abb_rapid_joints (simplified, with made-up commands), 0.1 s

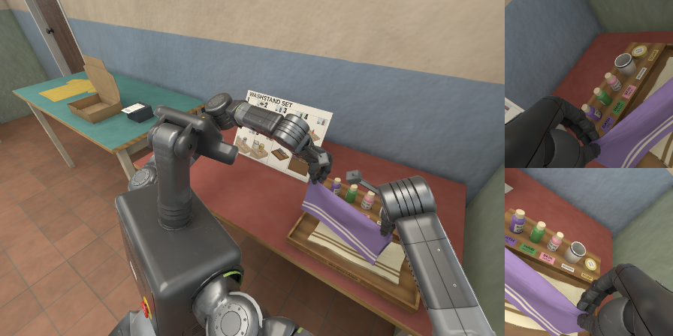R joints 120 65 -77 118 83 -88 49, 480 -265 203, -1 0 -100, 100 7 -1, 0, tips 15 38 125, 24 53 125, 8 55 126, -10 43 56, -22 42 51. L joints 122 16 -81 103 76 -93 79, 486 -33 202, 0 0 -100, -99 13 0, 0, tips 16 -41 124, 23 -56 124, 7 -54 127, -10 -43 56, -22 -42 51. Torso joints 161. Base. Camera 5 -358 707, 46 62 -64, 80 -61 -2
T_ROB_R: MoveAbsJ [119.5,65.2,-77.0,118.2,82.8,-88.2,48.9], v10, fine, tool0;
T_ROB_R: g_MoveTo 0.4;
T_ROB_R: Set_thumb [14.8,38.1,124.8];
T_ROB_R: Set_index [24.0,52.5,124.9];
T_ROB_R: Set_middle [8.0,54.5,126.5];
T_ROB_R: Set_ring [-10.0,43.1,55.7];
T_ROB_R: Set_little [-21.9,41.9,50.8];
T_ROB_L: MoveAbsJ [121.8,16.0,-81.3,103.3,75.6,-92.8,79.4], v10, fine, tool0;
T_ROB_L: g_MoveTo 0.0;
T_ROB_L: Set_thumb [16.2,-40.5,124.4];
T_ROB_L: Set_index [22.7,-55.7,124.3];
T_ROB_L: Set_middle [7.0,-53.9,126.9];
T_ROB_L: Set_ring [-10.1,-43.1,55.9];
T_ROB_L: Set_little [-21.9,-41.9,50.8];
Set_torso [160.5];
Set_base [0.0,0.0,0.0];

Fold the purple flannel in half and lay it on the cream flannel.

T_ROB_R: MoveAbsJ [118.4,69.9,-75.9,116.4,86.4,-84.5,37.6], v200, fine, tool0;
T_ROB_R: g_MoveTo 0.0;
T_ROB_R: Set_thumb [18.7,68.9,110.3];
T_ROB_R: Set_index [20.3,40.2,119.1];
T_ROB_R: Set_middle [4.7,37.8,117.5];
T_ROB_R: Set_ring [-10.4,42.7,55.7];
T_ROB_R: Set_little [-21.5,41.9,50.8];
T_ROB_L: MoveAbsJ [124.3,9.9,-82.0,102.9,77.4,-97.7,90.6], v300, fine, tool0;
T_ROB_L: Set_thumb [18.8,-67.9,111.4];
T_ROB_L: Set_index [21.5,-46.4,120.5];
T_ROB_L: Set_middle [4.7,-36.6,117.5];
T_ROB_L: Set_ring [-10.2,-43.4,55.7];
T_ROB_L: Set_little [-21.2,-41.1,51.4];
Set_base [-0.1,0.0,0.0];
